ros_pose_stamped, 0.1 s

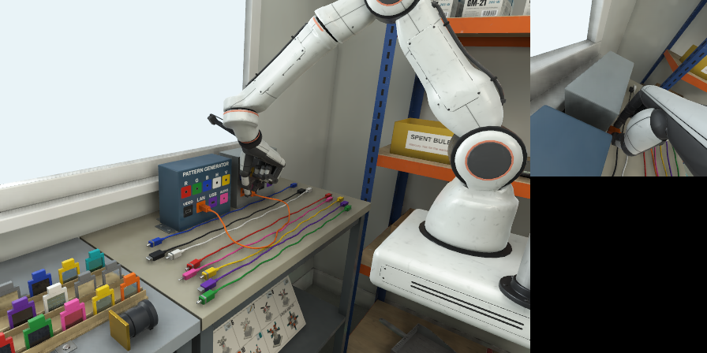R 637 -10 65, 19 0 -98, -6 -100 -1, 0, tips 20 52 176, 22 83 178, 10 64 88, -15 61 79, -31 59 72. Base. Camera 6 783 427, 56 -77 -30, -79 -61 6
pose: {position: {x: 0.6367, y: -0.0097, z: 0.0653}, orientation: {x: -0.995, y: 0.029, z: -0.095, w: 0.003}}
gripper: {position: 0.0001}
thumb: {thumb_x: 0.0195, thumb_y: 0.0521, thumb_z: 0.1759}
index: {index_x: 0.0223, index_y: 0.0828, index_z: 0.1782}
middle: {middle_x: 0.0095, middle_y: 0.0642, middle_z: 0.0884}
ring: {ring_x: -0.0145, ring_y: 0.0611, ring_z: 0.0791}
little: {little_x: -0.0313, little_y: 0.0594, little_z: 0.0722}
base: {forward: 0.0000, left: 0.0000, turn_left: 0.000}

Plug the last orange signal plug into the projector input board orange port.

pose: {position: {x: 0.6402, y: -0.0088, z: 0.0657}, orientation: {x: -0.994, y: 0.032, z: -0.100, w: 0.003}}
gripper: {position: 0.0000}
thumb: {thumb_x: 0.0250, thumb_y: 0.0750, thumb_z: 0.1680}
index: {index_x: 0.0265, index_y: 0.0583, index_z: 0.1685}
middle: {middle_x: 0.0094, middle_y: 0.0646, middle_z: 0.0884}
ring: {ring_x: -0.0149, ring_y: 0.0607, ring_z: 0.0791}
little: {little_x: -0.0308, little_y: 0.0593, little_z: 0.0724}
base: {forward: 0.0002, left: 0.0000, turn_left: 0.000}
